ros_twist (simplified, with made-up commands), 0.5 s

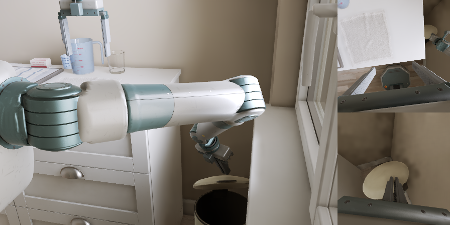R 699 -496 550, 43 -28 -86, -49 -87 3, 5. L 571 -46 1038, 0 0 -100, 0 -100 0, 128. Camera -414 -595 1292, 88 25 -40, 26 -97 -4

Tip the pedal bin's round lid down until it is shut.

right_twist: {linear: {x: -0.004, y: 0.001, z: -0.002}, angular: {x: 0.00, y: 0.01, z: 0.00}}
right_gripper: {position: 0.008}
left_twist: {linear: {x: 0.000, y: 0.000, z: 0.000}, angular: {x: 0.00, y: 0.00, z: 0.00}}
left_gripper: {position: 0.128}
